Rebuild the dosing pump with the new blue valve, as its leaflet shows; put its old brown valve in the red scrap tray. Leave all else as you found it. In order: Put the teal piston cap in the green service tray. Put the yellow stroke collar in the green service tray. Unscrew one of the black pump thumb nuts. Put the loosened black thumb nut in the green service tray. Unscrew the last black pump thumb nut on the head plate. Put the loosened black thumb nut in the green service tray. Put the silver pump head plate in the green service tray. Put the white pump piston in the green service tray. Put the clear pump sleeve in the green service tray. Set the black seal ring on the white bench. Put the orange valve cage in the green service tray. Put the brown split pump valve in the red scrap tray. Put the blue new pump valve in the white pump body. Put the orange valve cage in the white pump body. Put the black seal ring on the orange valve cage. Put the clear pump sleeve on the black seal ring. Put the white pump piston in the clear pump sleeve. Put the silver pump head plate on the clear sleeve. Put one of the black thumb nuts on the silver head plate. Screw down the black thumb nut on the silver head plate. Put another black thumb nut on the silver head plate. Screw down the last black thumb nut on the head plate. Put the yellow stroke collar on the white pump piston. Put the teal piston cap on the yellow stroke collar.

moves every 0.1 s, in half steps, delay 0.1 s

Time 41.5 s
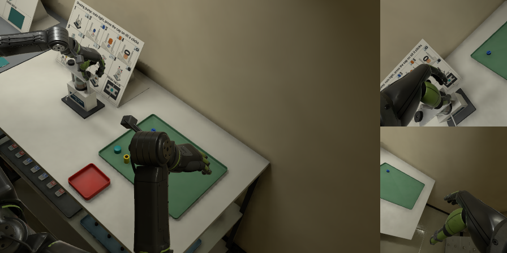C547 R519697391500600500576500565096t515488623i521606624m504606625r487607622l472604602e502701321 L437754535500600500423500437031t515475624i524429626m507430625r490460566l478461559e341717510

L466496519t500502501
L472498537
L466500544t500501500
L460502538m498508499
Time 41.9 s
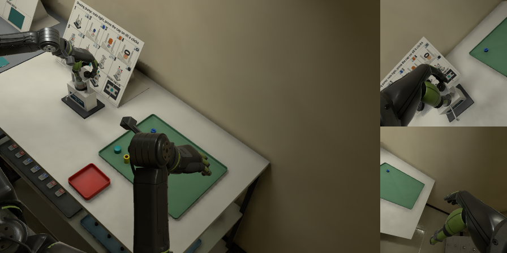C547 R519697390500600500576500565096t515488623i521606624m504606625r487607622l472604602e502701321 L432753539501600500422501437036t515477625i524429626m508423626r490460566l478461559e336716509

L461502536m498508499
L497500534i498508499m499502500e515494505
L539498530i499507499m500499500
L549498505i500501499
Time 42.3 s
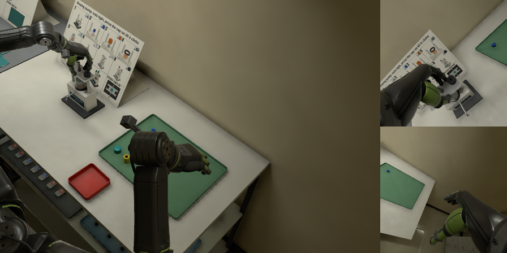C547 R517697391501600500576499565096t515488623i521606624m504606625r487607622l472604602e502701321 L431754548500600500423500437032t515477625i523430626m506430625r490460566l478461559e339716510

L534500479i500499500
L521496470
L519496468
L525496469t507496500
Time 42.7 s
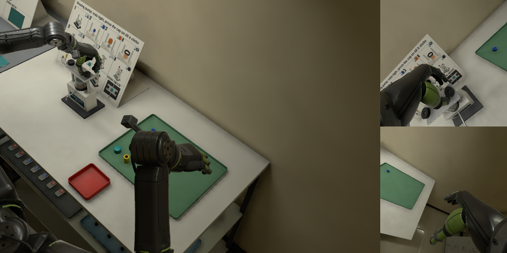C547 R518697391501600500576500565096t515488623i521606624m504606625r487607622l472604602e502701321 L436754544500600500423500436038t510482625i524429625m506429625r490460566l478461559e343716511

L525498469t507494499
L500498458t506492499
L467498451t501498500
L458496482t499500500
